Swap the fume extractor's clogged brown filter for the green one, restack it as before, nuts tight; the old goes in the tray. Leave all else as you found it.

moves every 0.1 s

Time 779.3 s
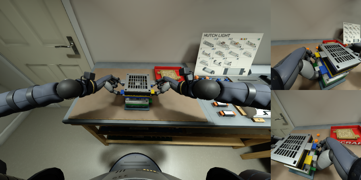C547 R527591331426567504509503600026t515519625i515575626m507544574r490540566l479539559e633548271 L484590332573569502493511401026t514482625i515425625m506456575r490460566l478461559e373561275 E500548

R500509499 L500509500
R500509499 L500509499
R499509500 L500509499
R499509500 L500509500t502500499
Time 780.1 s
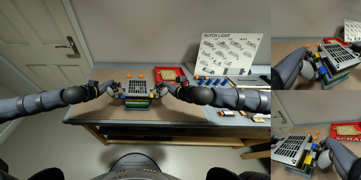C547 R527598331426567504509503600026t515519625i515575626m507544574r490540566l479539559e632551273 L484598333573569502493511401027t514482624i515425625m506456575r490460566l478461559e373566275 E500548

Lt503499501
hold
R500500500
R500501500i501500500 L500500499
L500501500
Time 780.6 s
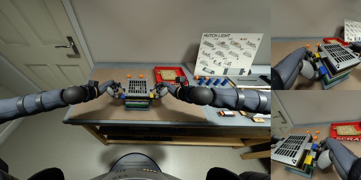C547 R527599331426567504508503600026t515519625i515575625m507544574r490540566l479539559e632552273 L484598333573569502493511401027t514482625i515425625m506456575r490460566l478461559e373566275 E500548

R501501500 L499502500t503499500
R502501500 L498501500
R505501499i500500501 L495500500
R507500499 L493500500t502498500
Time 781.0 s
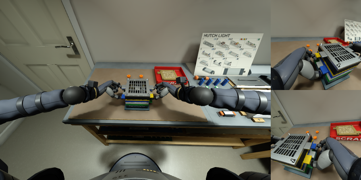C547 R528599331426567504508503600026t515519625i515575625m507544574r490540566l479539559e633552272 L483599333573569502492511401026t517482625i515425625m506456575r490460566l478461559e373565274 E500548

R509498500 L491498500t500499500
R510496500 L490495500t498500500
R510494500 L490493500
R509493499 L491493500
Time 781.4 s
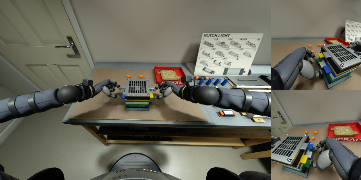C547 R532598331426567504508503600026t515519625i515575626m507544574r490540566l479539559e635551267 L479597333573569502493511401025t516481625i515425625m506456575r490460566l478461559e370563270 E500548

R506495500 L495496500t499501500
hold
hold
L500500500
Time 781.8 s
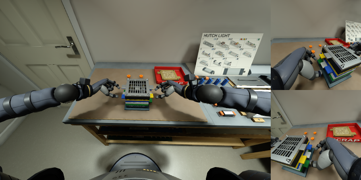C547 R533596331426567504508503600026t515519625i515575626m507544574r490540566l479539559e636551265 L477596333573569502493511401026t515482625i515425625m506456575r490460566l478461559e370562269 E500548

hold
R503496500 L498498500
R506493501 L495496501
R507492506500498498500 L494494503500502501500
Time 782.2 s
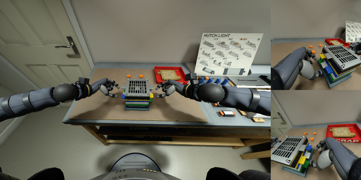C547 R534595331426567504508503600026t515519625i515575626m507544574r490540566l479539559e636550264 L476595333573569502493511401026t515482625i515425625m506456575r490460566l478461559e369562268 E500548

R505492511500495496500 L494493505500504503500e500489501
R501493517500490494500 L497495510500507506500e503487509
R497495522500486492500 L500497514500510508500e506488516
R492497525501484491500 L503500516500512509500
